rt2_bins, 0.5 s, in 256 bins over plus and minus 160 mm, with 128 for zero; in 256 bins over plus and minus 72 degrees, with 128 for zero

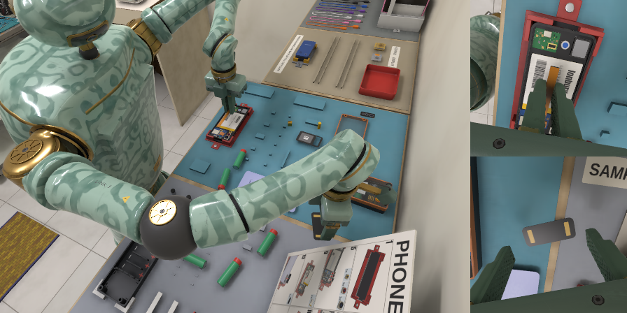R 661 -192 52, -1 1 -100, 7 -100 -1, 80. L 389 144 53, 1 0 -100, 96 -29 1, 8. Base. Camera 560 -485 610, -17 61 -77, 98 16 -9

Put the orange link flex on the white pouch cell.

0 128 128 128 128 128 128 69 125 129 118 128 128 128 239 128 128 128
